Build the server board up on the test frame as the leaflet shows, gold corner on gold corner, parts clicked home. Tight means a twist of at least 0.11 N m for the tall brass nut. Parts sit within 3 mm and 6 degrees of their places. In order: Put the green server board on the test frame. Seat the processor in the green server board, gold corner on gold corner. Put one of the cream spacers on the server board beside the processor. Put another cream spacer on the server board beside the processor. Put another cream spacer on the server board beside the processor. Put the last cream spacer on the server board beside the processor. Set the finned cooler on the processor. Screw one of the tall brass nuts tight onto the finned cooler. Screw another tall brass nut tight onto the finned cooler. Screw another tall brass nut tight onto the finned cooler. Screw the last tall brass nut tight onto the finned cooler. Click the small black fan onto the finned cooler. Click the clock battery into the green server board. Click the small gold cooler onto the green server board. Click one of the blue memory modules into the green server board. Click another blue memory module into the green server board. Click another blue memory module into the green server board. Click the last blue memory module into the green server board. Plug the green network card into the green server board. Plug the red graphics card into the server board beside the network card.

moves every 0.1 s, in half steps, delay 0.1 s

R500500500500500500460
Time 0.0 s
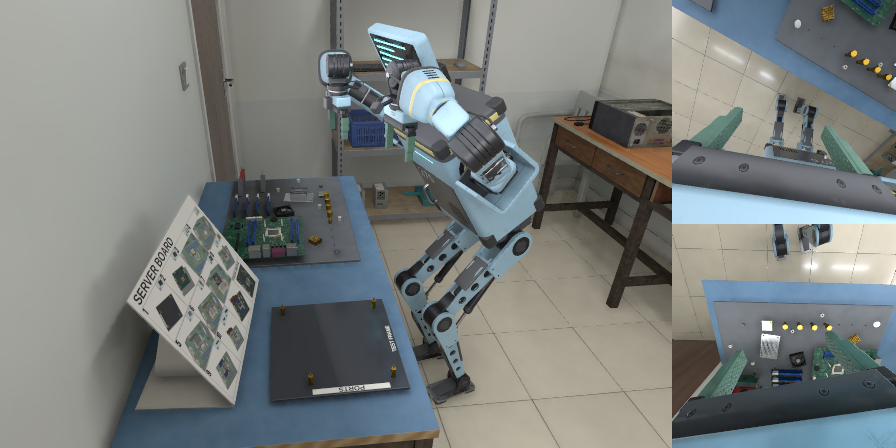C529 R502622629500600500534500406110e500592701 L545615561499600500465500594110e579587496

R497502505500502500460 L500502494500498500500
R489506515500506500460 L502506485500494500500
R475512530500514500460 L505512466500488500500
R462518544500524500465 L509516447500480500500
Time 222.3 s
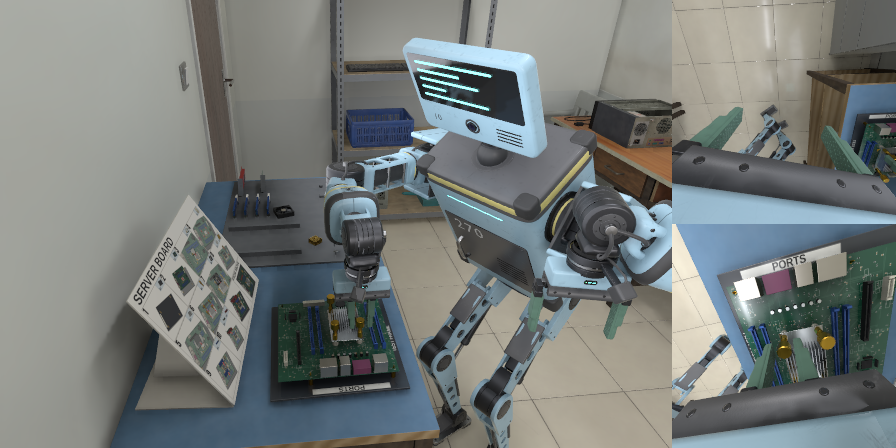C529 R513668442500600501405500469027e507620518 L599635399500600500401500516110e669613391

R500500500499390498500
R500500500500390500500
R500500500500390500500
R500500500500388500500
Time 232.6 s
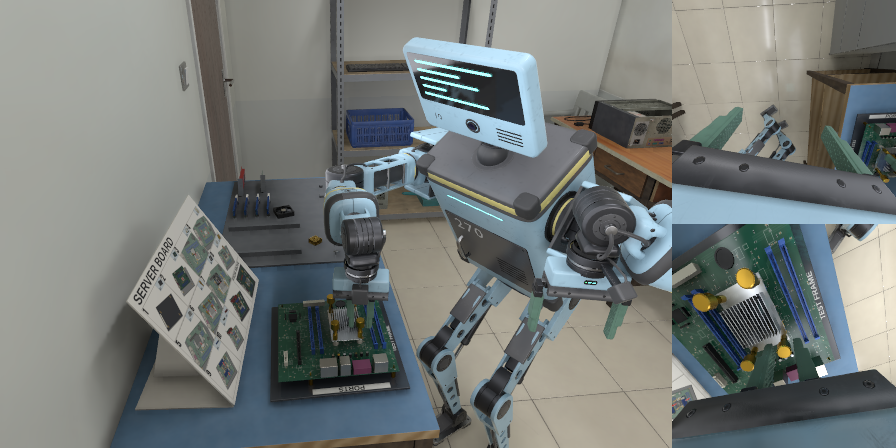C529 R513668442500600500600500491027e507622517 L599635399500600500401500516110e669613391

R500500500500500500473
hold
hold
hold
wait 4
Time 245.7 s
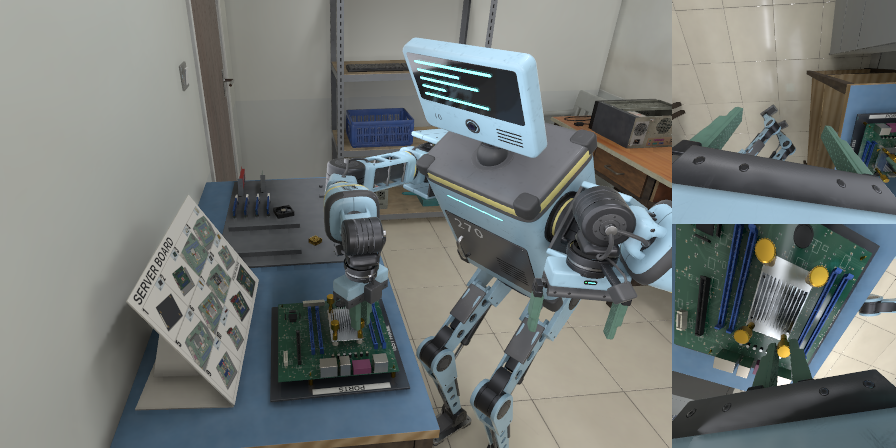C529 R513668442500600500578500563017e507618518 L599635399500600500401500516110e669613391

hold
hold
R500498500500502500540
R500498500500502500540
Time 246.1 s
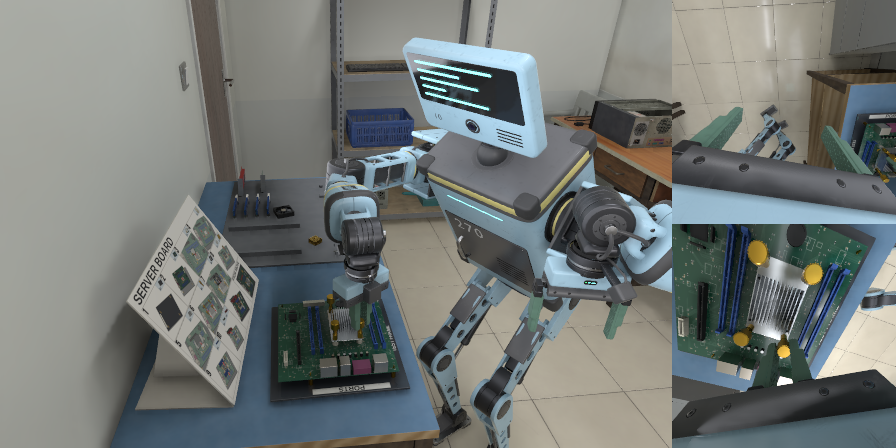C529 R513667442500600500580500561024e507617518 L599635399500600500401500516110e669613391

R500498500500500500540
R500500500500500500540
R500502500500500500534
hold
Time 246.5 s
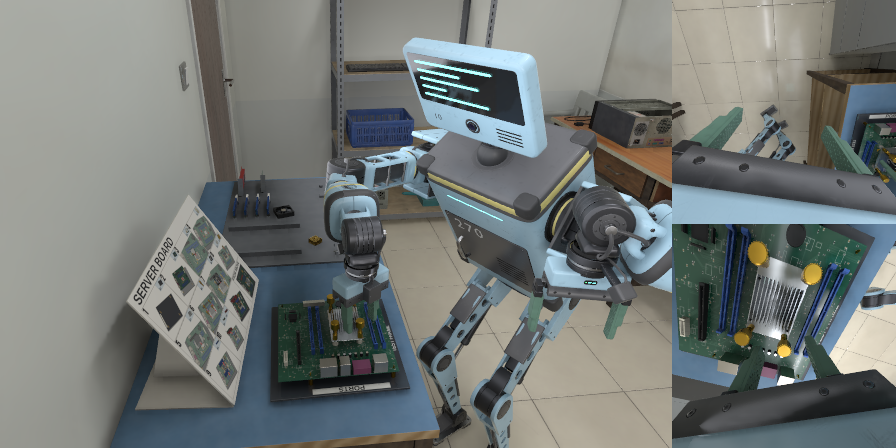C529 R513667442500600500580500560059e507617518 L599635399500600500401500516110e669613391

hold
hold
R500498500
R500486500
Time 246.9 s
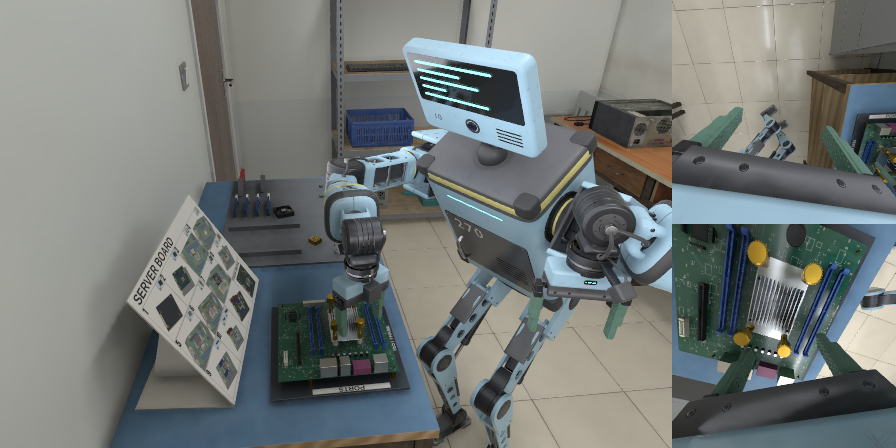C529 R513667442500600500580500560086e507617518 L599635399500600500401500516110e669613391

R500474503
R500468518500498500500
R500468537502496499500
R500474567502492499500
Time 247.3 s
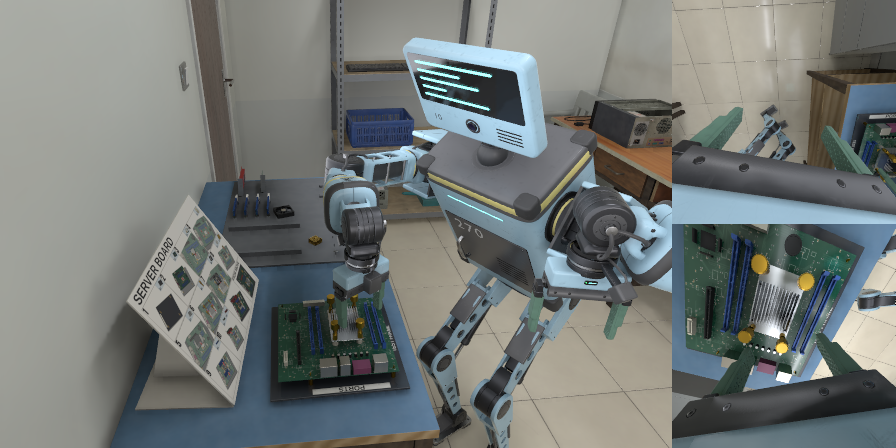C529 R513661446500600500579500562086e505614521 L599635399500600500401500516110e669613391

R497482593500488500500
R494490606500484500500
R492494613502482499500
R492498613502480499500e461494601
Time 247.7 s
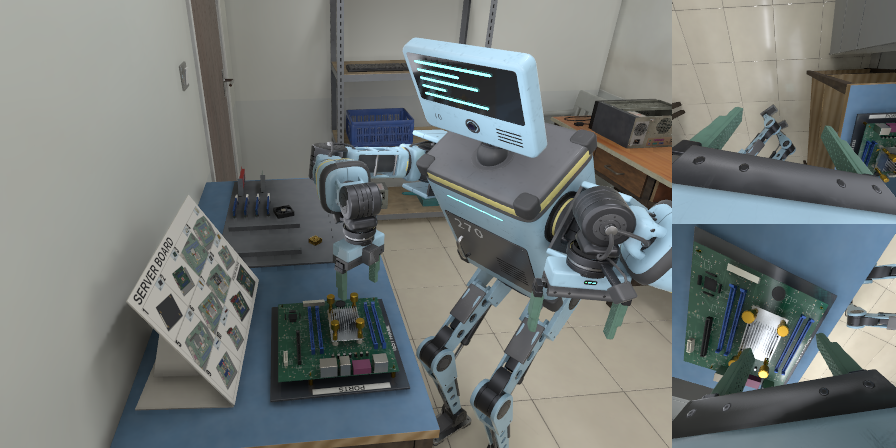C529 R513658464500600500572500569086e496613535 L599635399500600500401500516110e669613391

R488502614502476499500e466500607
R485502611502476499500
R483504611502476499500
R481504612502474499500
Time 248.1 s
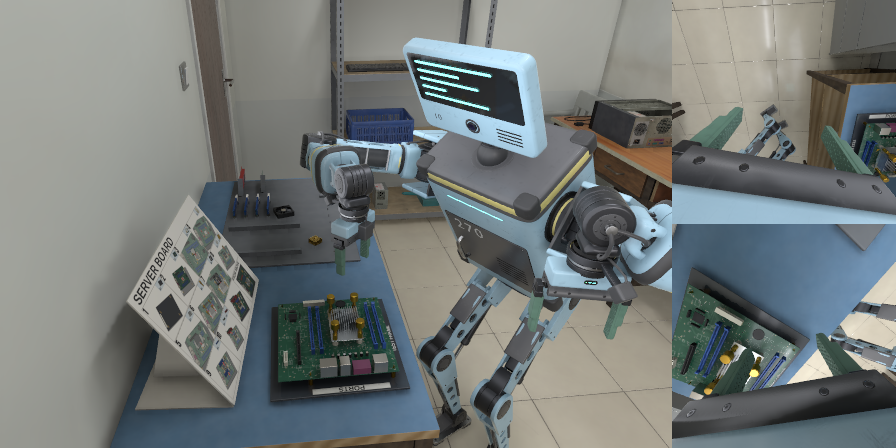C529 R510659492500600500558500581086e488614564 L599635399500600500401500516110e669613391

R478504612502472499500
R474506610502472499500
R470508609502472499500
R469508607500470500500e525516616
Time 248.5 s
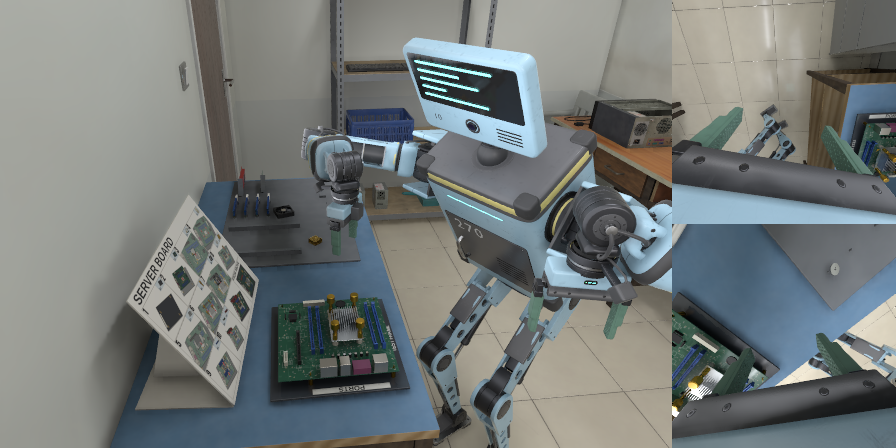C529 R505660516500600500540500592086e488618590 L599635399500600500401500516110e669613391

R466506607500470500500e535512616
R463506607500470500500e543516613
R462508605503472500500e550518605
R459508602503472500500e555516596
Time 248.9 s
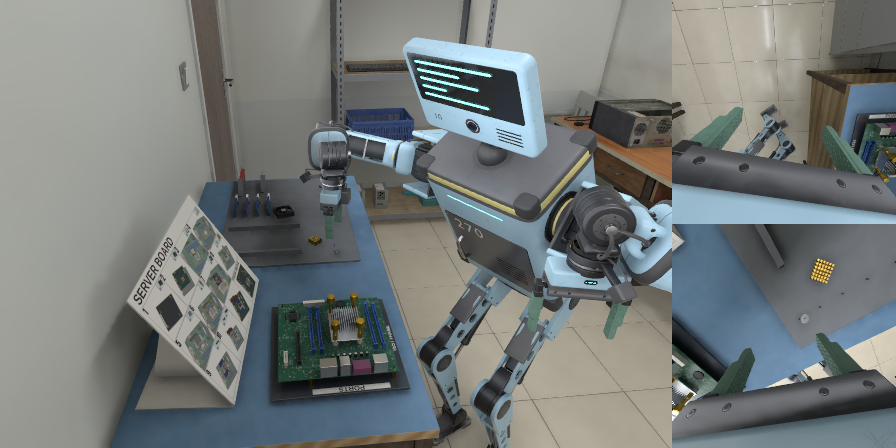C529 R497662539500600500518500598086e498622614 L599635399500600500401500516110e669613391

R456508602500472500500
R452508600500472500500
R451510602501472502500
R448512599501472502500
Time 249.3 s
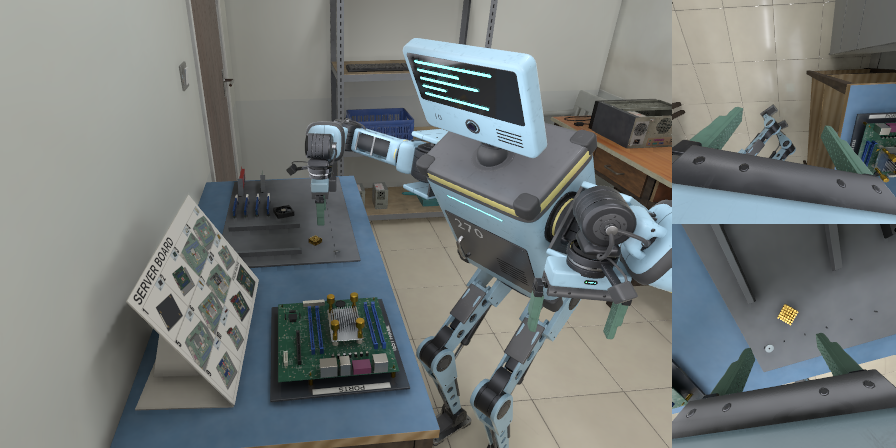C529 R487663562500600500497500600086e512625632 L599635399500600500401500516110e669613391

R447512594500474500500
R444514594500476500500
R441516594501478502500
R440518592501478502500
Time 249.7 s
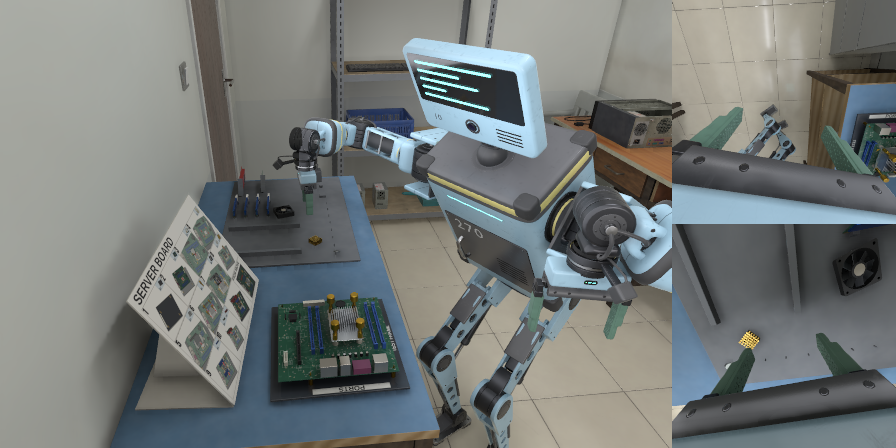C529 R475667583500600500479500598086e522626641 L599635399500600500401500516110e669613391

R440520590501480502500
R438526587501482502500e511506509
R438532581500484500500e502508506
R447534565500488500500e499504498
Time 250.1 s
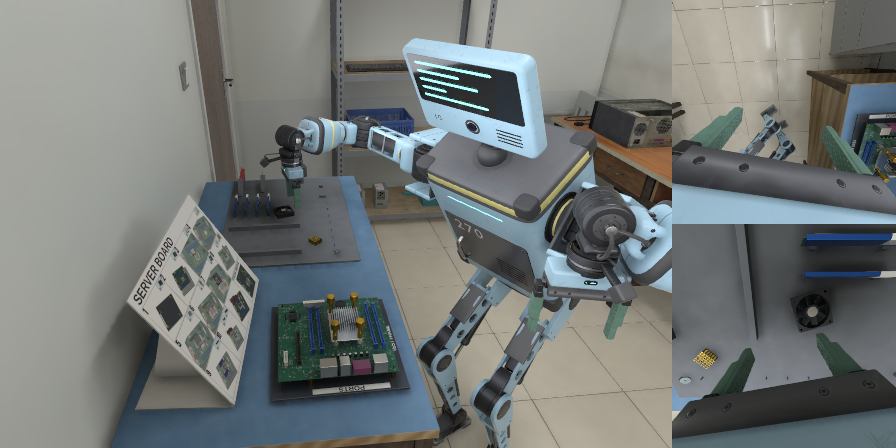C529 R462672602501600500465501594086e526627643 L599635399500600500401500516110e669613391

R463534543501492502500e496502498
R477532525
R489524512501498502500
R497514503
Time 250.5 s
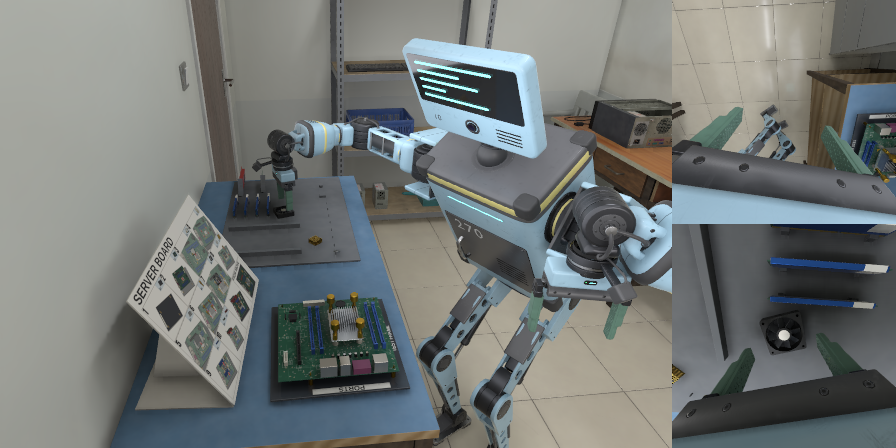C529 R457679609500600500462500592086e525628643 L599635399500600500401500516110e669613391

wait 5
R499500498
hold
hold
R500502500
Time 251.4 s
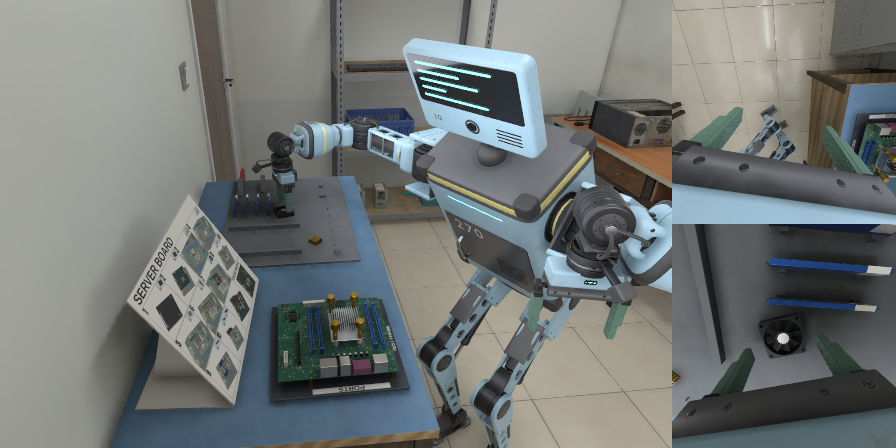C529 R457679608500600500462500592086e525628643 L599635399500600500401500516110e669613391

hold
hold
R497506500
R494514500
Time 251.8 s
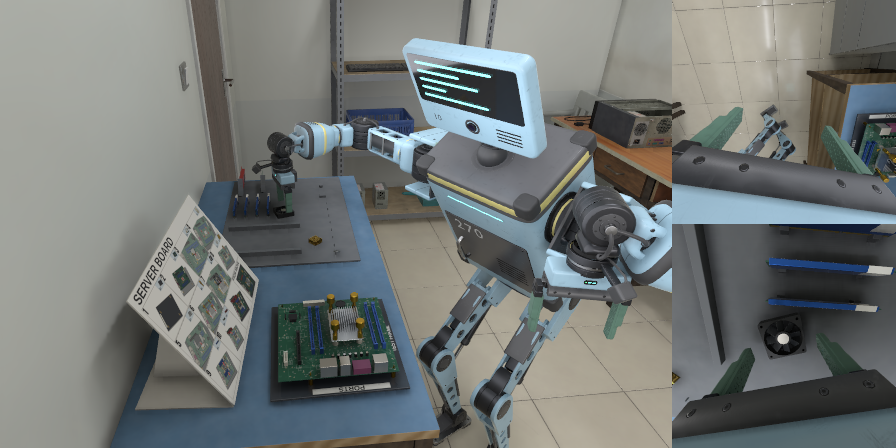C529 R456680608500600500462500592086e525628642 L599635399500600500401500516110e669613391

R493520498499498498500
R496524498
R499524498
R500518500
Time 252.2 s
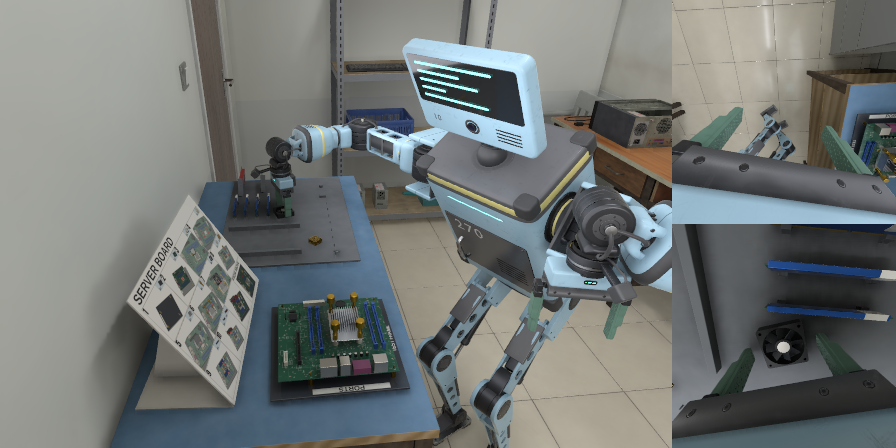C529 R455685608501600500461501592086e524628642 L599635399500600500401500516110e669613391

R500510500
hold
hold
hold
R500500500500500500460
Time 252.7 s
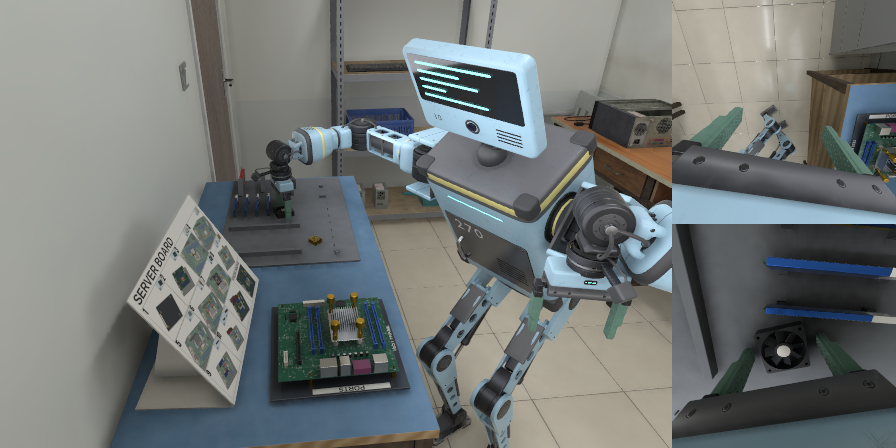C529 R455686608501600500461501592086e524628642 L599635399500600500401500516110e669613391

R500500500500500500460
R500500500500500500460
R500500500500500500460
R500500500500500500490
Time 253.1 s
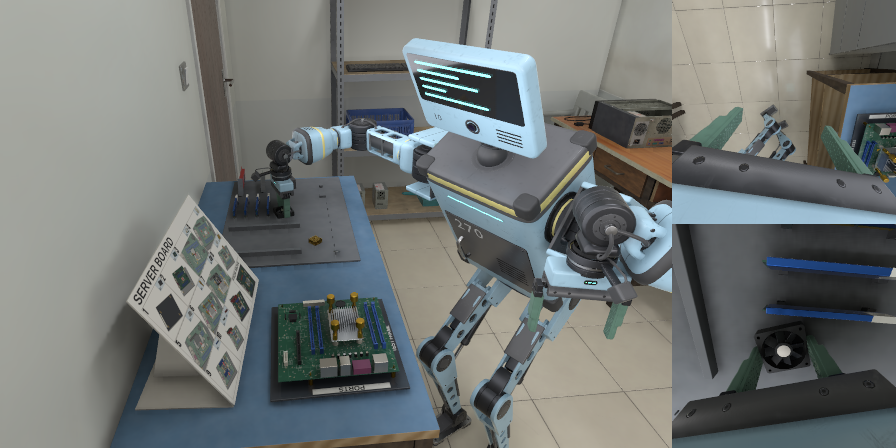C529 R455686608501600500461501592059e524628642 L599635399500600500401500516110e669613391

R500500500500500500490
R500500500500500500490
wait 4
R499488498
R499472498
R500448497
R503428495
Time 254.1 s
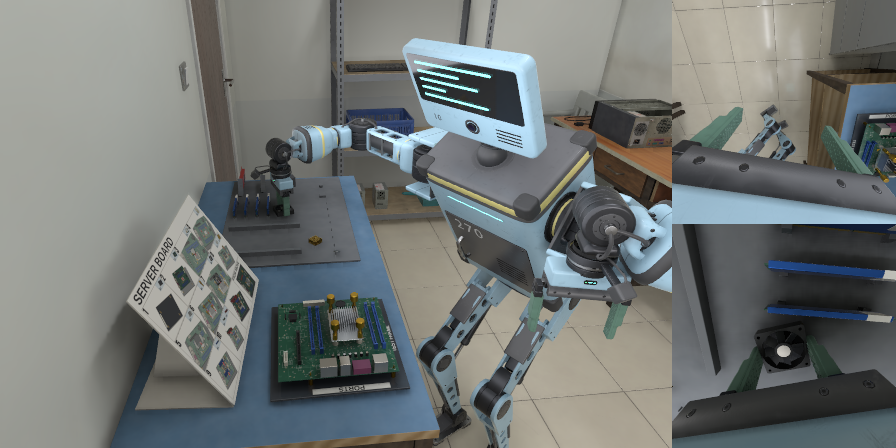C529 R455682608501600500461501592059e524627642 L599635399500600500401500516110e669613391

R507414483
R509408468500500500500
R516414449500502500500
R522424431
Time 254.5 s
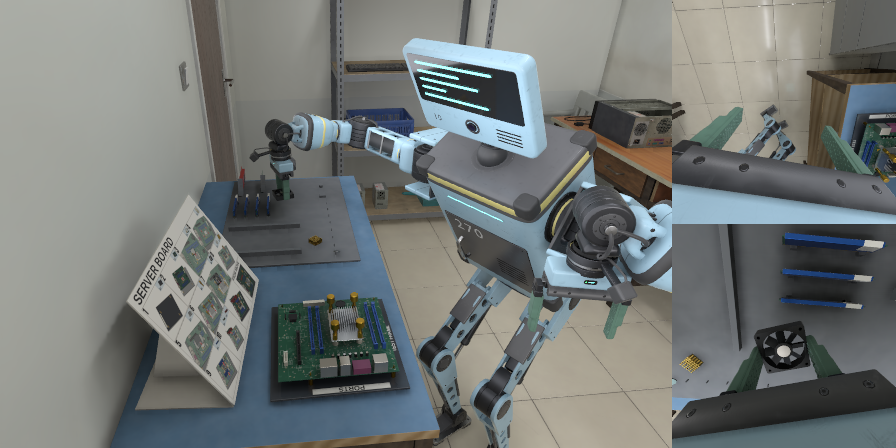C529 R457663603500600499461501592059e521626640 L599635399500600500401500516110e669613391

R528442417500504500500
R530458407500504500500
R532472403499504498500
R532484400499504498500e460488460
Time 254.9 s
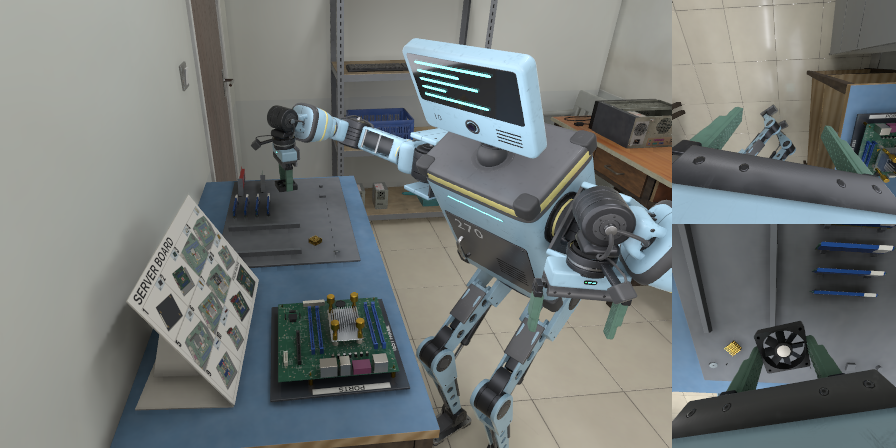C529 R462652587499600500463500593059e515625635 L599635399500600500401500516110e669613391

R534492399499506498500e462484459 Le501496502
R534498399500506500500
R534500399500506500500
R534500399499506498500
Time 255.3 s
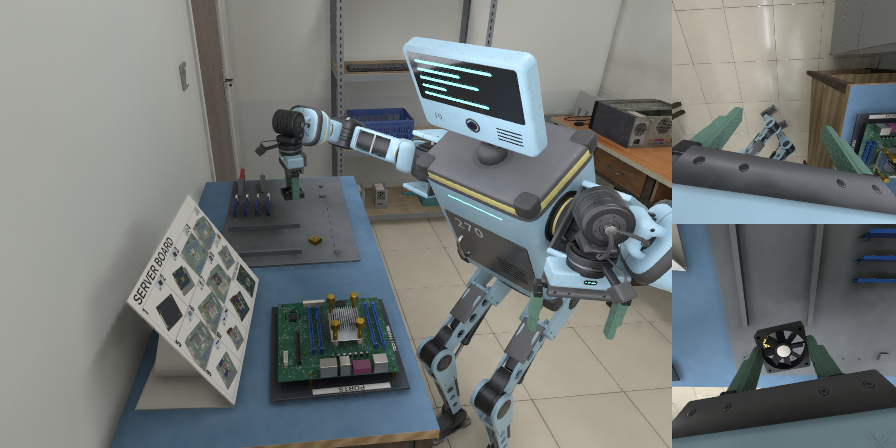C529 R470650562500600500468500595059e504622623 L599635399500600500401500516110e669613391

R534500399499506498500
R534500399500506500500e461484431
R535500397500506500500e462482427
R534498399500506500500e466482421
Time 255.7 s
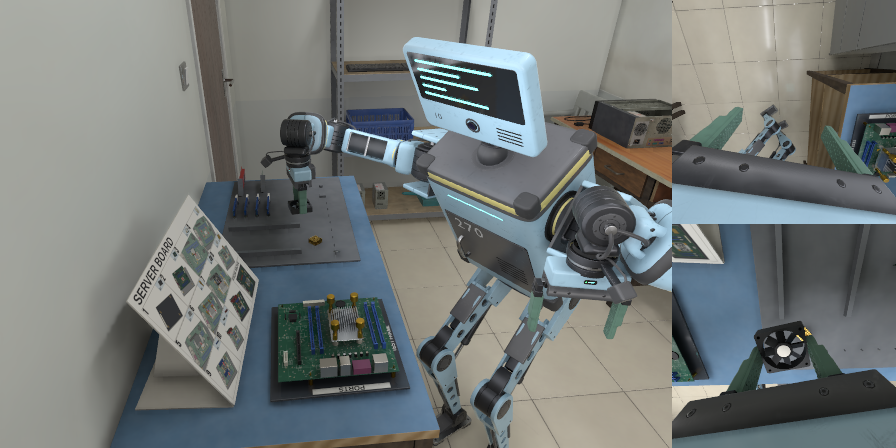C529 R477650540500600500472500596059e495619608 L599635399500600500401500516110e669613391

R534500399499508498500
R534500399499508498500
R534500399498506501500
R534500399498506501500
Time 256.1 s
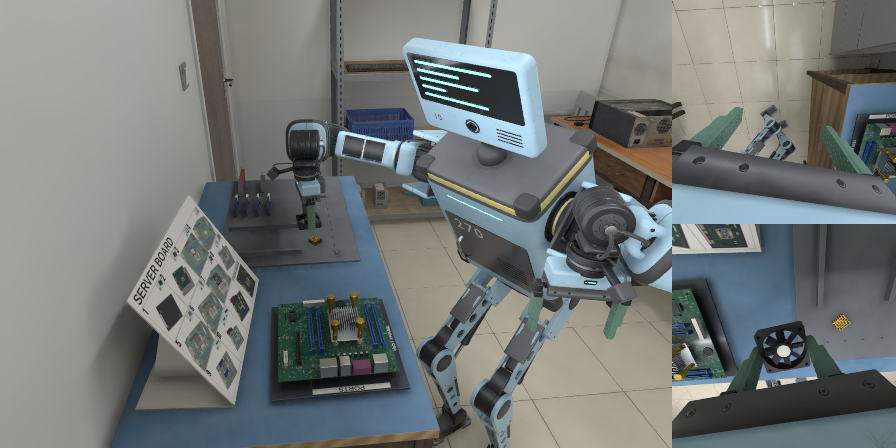C529 R484650518501600500478500597059e488616589 L599635399500600500401500516110e669613391

R534500399500506500500
R532500400500506500500e496486405
R532500400498506501500e504484404
R534500399498506501500e509490404
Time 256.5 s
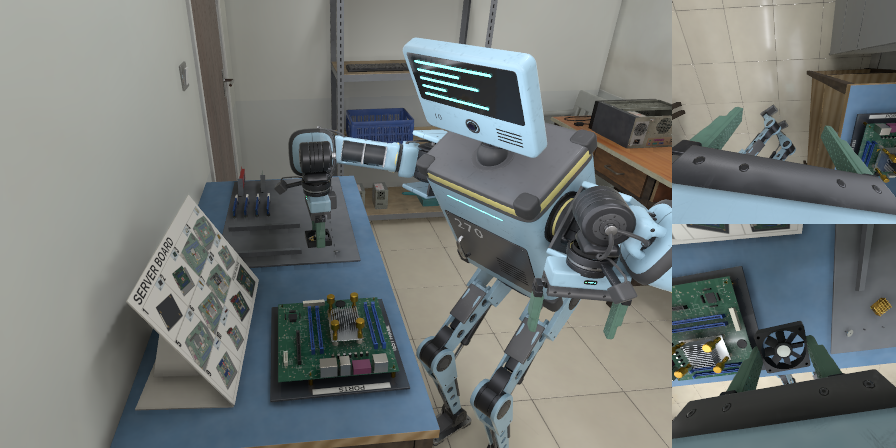C529 R491650496500600500482500598059e487613567 L599635399500600500401500516110e669613391

R535504400500506500500e515494402
R534506399e522492407
R534512399498504501500
R532520403498504501500
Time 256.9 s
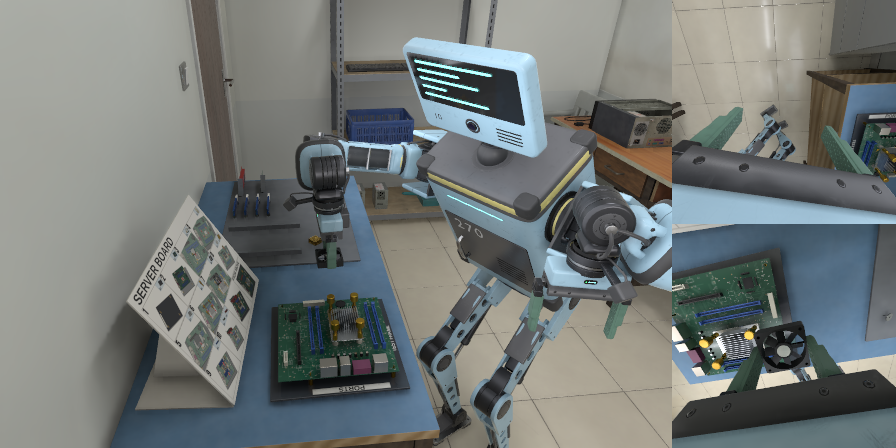C529 R499651473500600500486500599059e492612545 L599635399500600500401500516110e669613391

R530530407498504501500
R527542418
R518550445497502500500
R508550472
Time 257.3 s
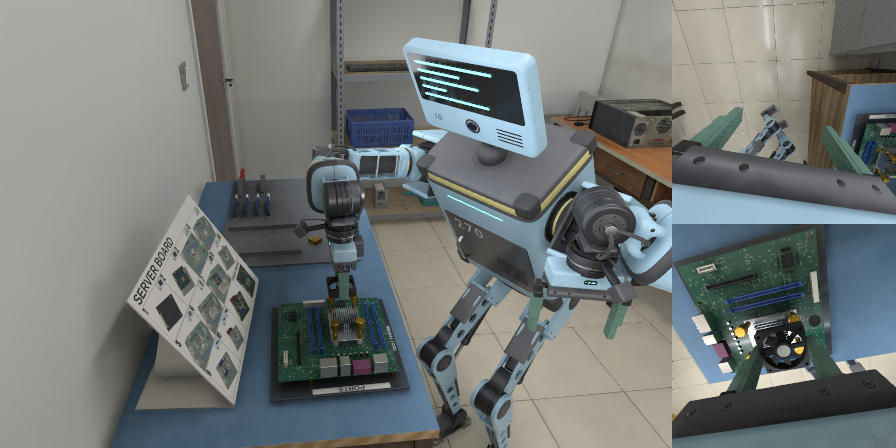C529 R505658454500600500488500599059e499616529 L599635399500600500401500516110e669613391

R501540492
R500528497500500500500
R500516500
hold
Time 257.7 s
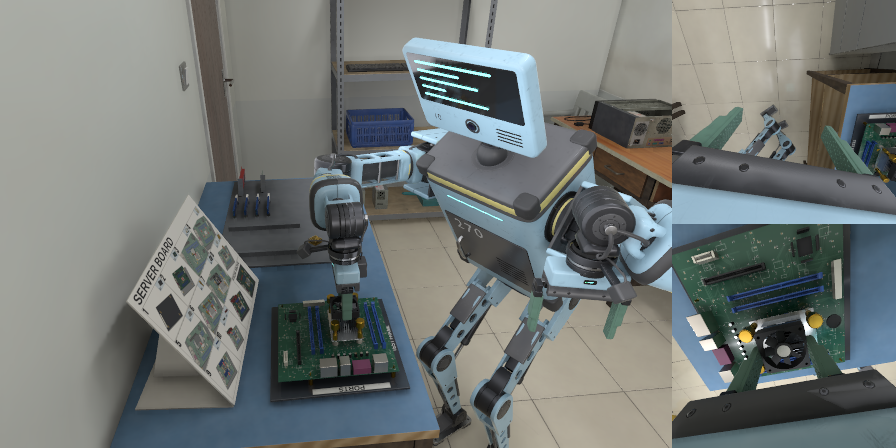C529 R505666452500600499489501599059e499619528 L599635399500600500401500516110e669613391

hold
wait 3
R501502502
R501504502
R501508502
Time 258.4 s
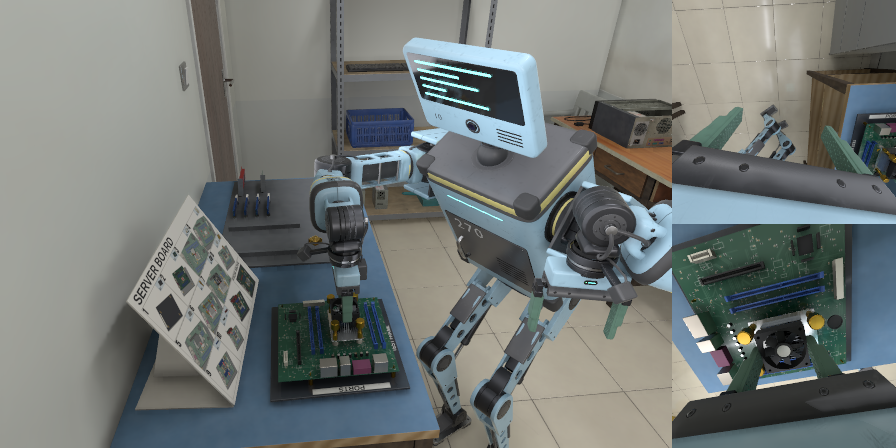C529 R506667452500600499489501599059e499619528 L599635399500600500401500516110e669613391

R501510502
R500510500
R500510500
R500512500
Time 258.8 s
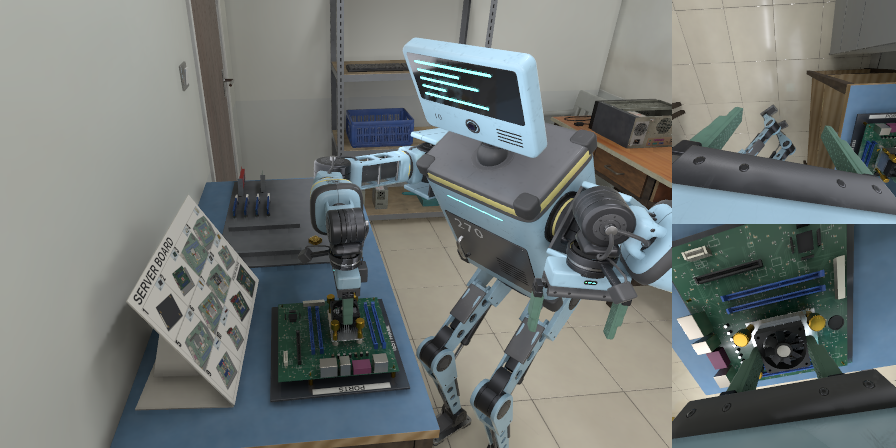C529 R506669452500600499489501599059e499621529 L599635399500600500401500516110e669613391

R500512500
R500518500
R500522500
R500526500
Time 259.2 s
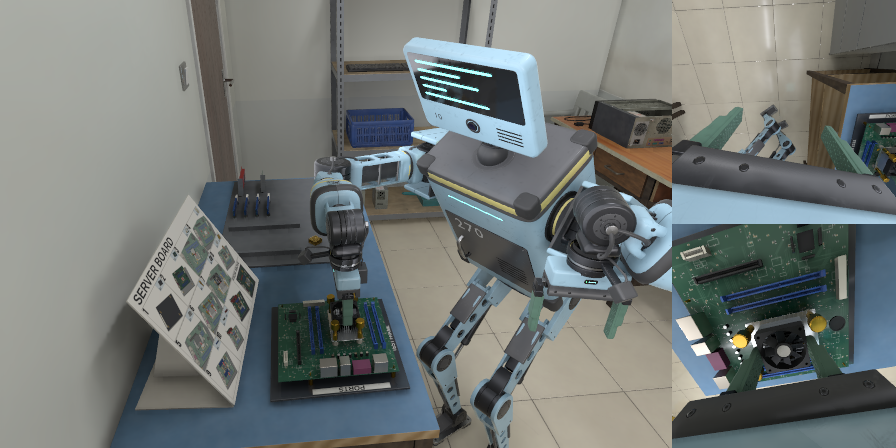C529 R506669452500600499489501599059e499621529 L600635400500600500401500516110e669613391

R499500498
hold
R500500500
hold
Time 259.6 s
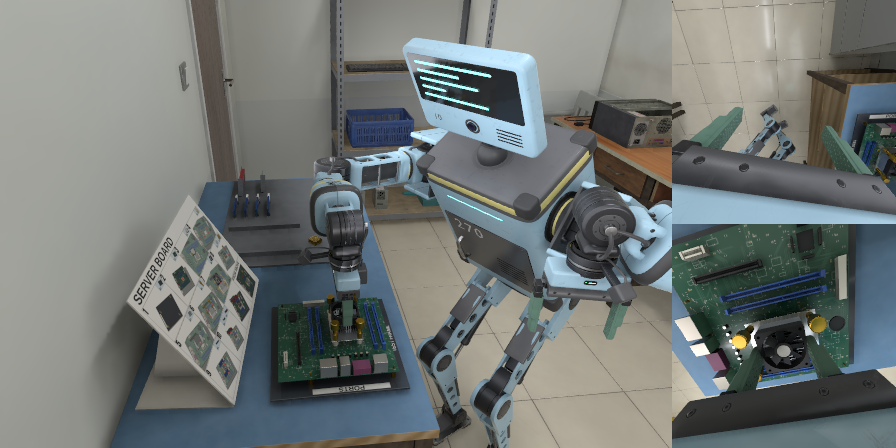C529 R506669452500600499489501599059e499621529 L599635399500600500401500516110e669613391

hold
hold
R500500500500500500510
R501500502500500500509
hold
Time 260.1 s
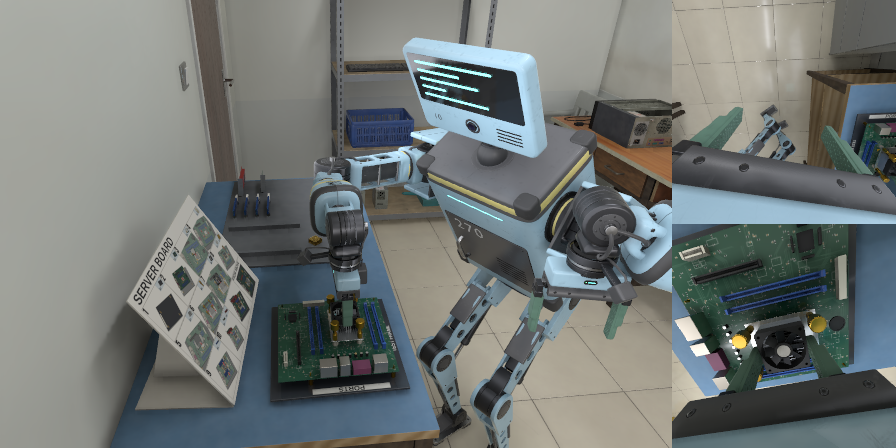C529 R506669452500600499489501599069e498621529 L599635399500600500401500516110e669613391

R500500500
R499496498
R500486500
R501470502
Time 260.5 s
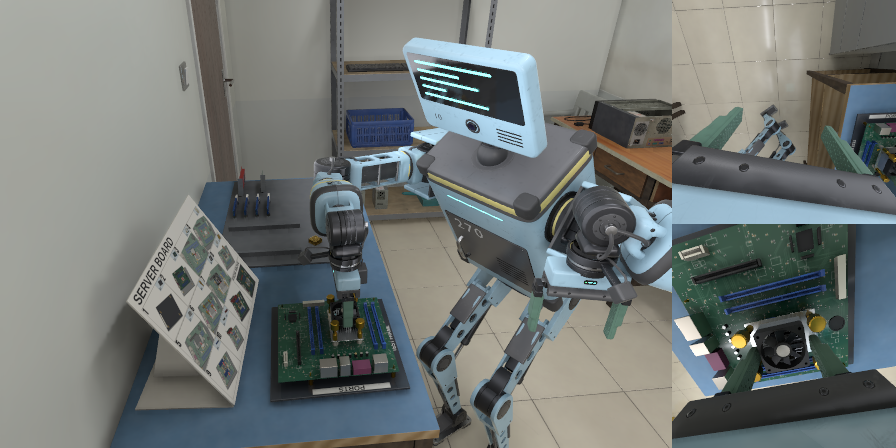C529 R506668452500600499489501599068e499620529 L599635399500600500401500516110e669613391

R498448507500498500500
R496432520500494500500
R492440549500486500500
R488456577500476500500
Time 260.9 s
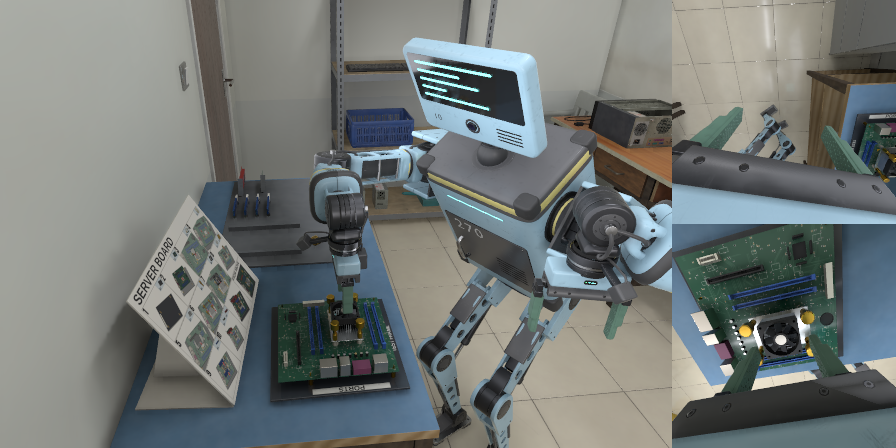C529 R505657456500600499486501599068e497614533 L599635399500600500401500516110e669613391

R485480590502468499500
R486498587502464499500
R487508583502462499500
R489510579500462500500
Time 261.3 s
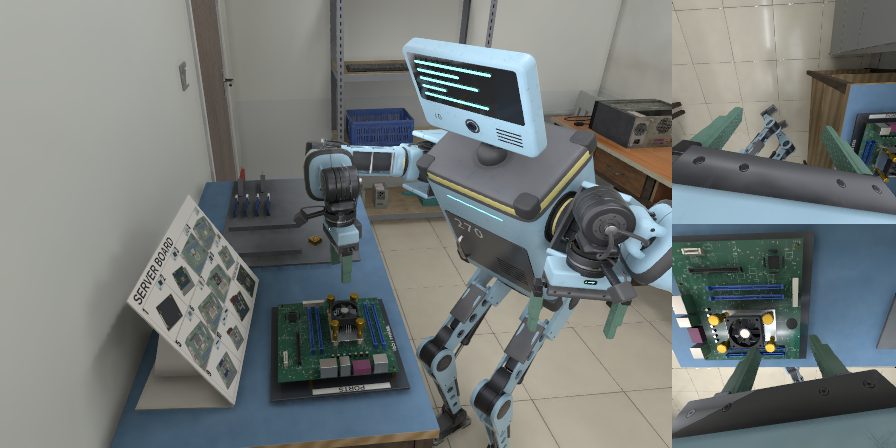C529 R502653474500600499462501593068e490615551 L599635399500600500401500516110e669613391

R491510575500462500500
R489512573502462499500
R488510569502462499500
R490510567502464499500
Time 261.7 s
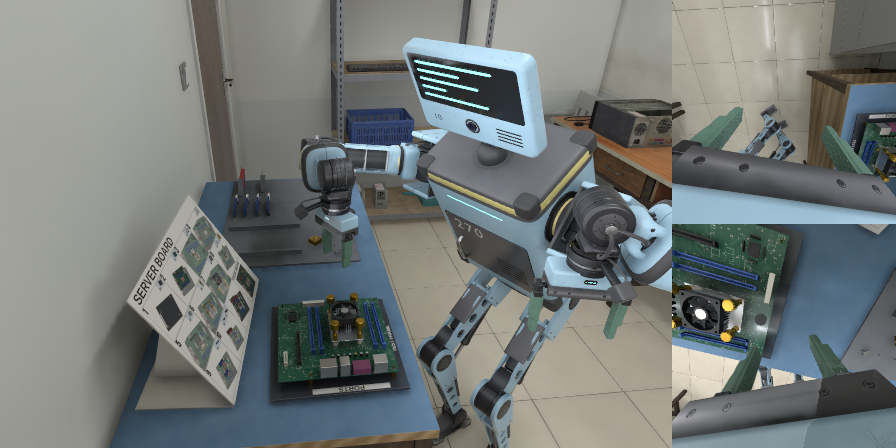C529 R500656491501600499437501578068e487618566 L599635399500600500401500516110e669613391

R491510569500464500500
R490510570500462500500
R488510571500462500500e505504573
R488510574502462499500
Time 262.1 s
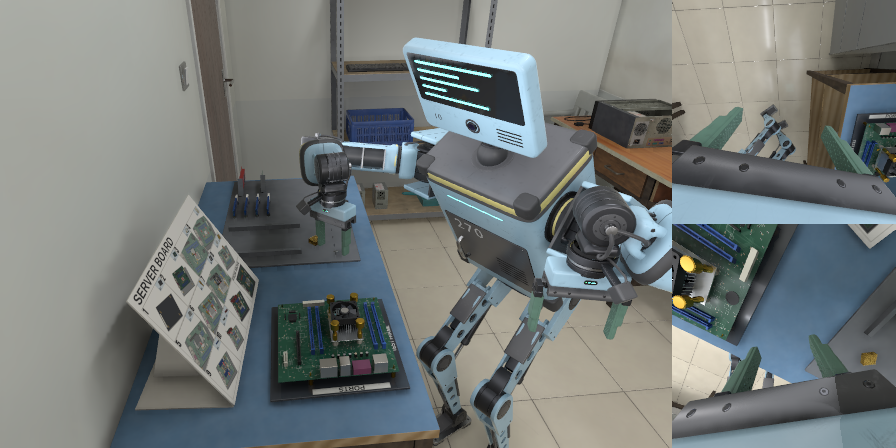C529 R498658506500600499418501557068e487621582 L599635399500600500401500516110e669613391

R489512579502464499500
R489518581500464500500
R487530588500464500500
R487544586500468500500
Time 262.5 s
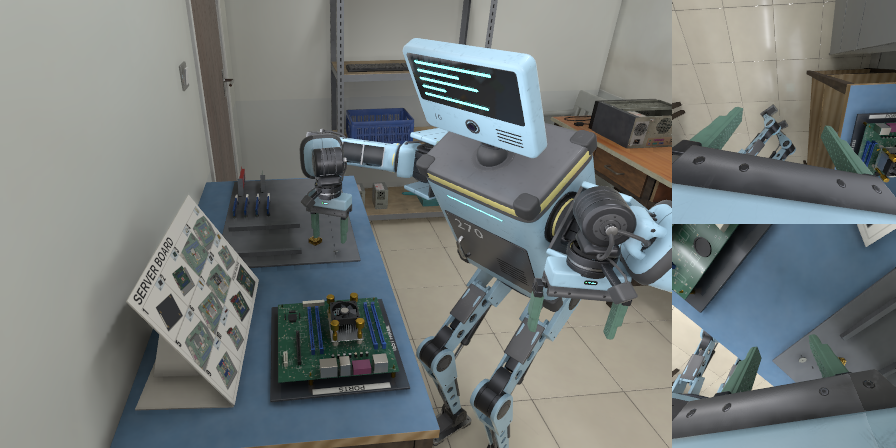C529 R496661523501600500405501532068e491624601 L599635399500600500401500516110e669613391

R490560567500478500500
R494566545500488500500
R497554524502494499500
R498534507
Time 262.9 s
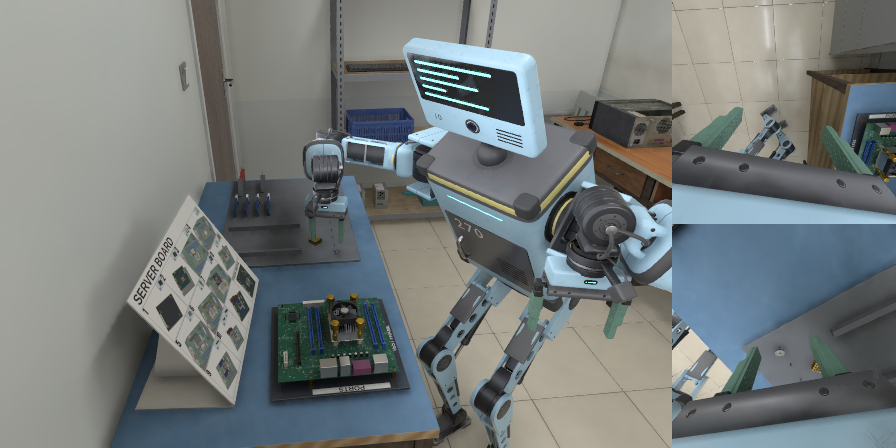C529 R494674537501600500402501518068e497629613 L599635399500600500401500516110e669613391

R500516500
R500504500
hold
hold
B499500498
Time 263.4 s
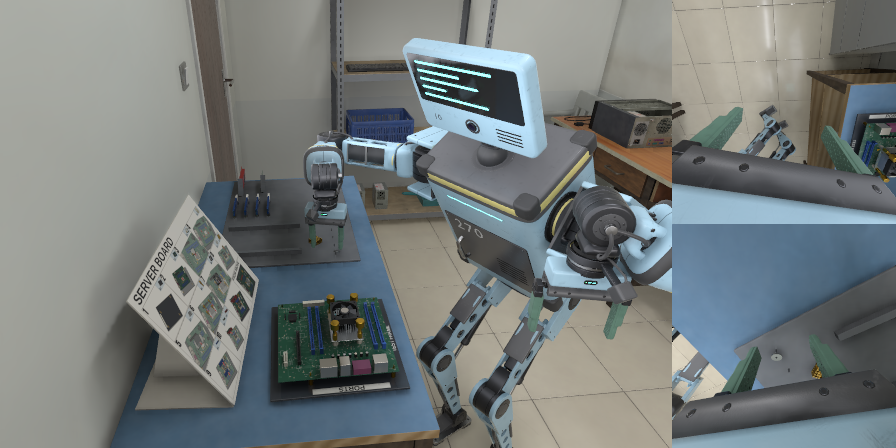C529 R494677537501600500402501517068e497630613 L599635399500600500401500516110e669613391

B493503489
B486507475
B482509469
B485508475
